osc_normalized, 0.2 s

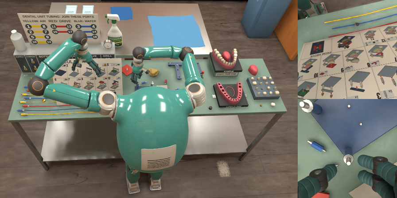R 368 24 105, 0 0 -100, -76 65 0, 27, tips 0 -22 145, 12 22 147, -12 22 147. L 290 328 306, -1 0 -100, 35 94 0, 126, tips 0 75 145, 12 -74 147, -12 -74 147. Base. Camera -715 210 1387, 57 -15 -81, -17 -98 6

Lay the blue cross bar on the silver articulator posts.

[0.002, -0.005, 0.125, 0.000, 0.000, 0.000, 0.57, 0.000, 0.000, 0.000, 0.000, 0.000, 0.000, 0.000, 0.000, 0.000, 0.000, 0.000, 0.000, 0.000, 0.000, 0.000, -1.00, 0.000, 0.000, 0.000, 0.000, 0.000, 0.000, 0.000, 0.000, 0.000, 0.000, 0.000, 0.000]
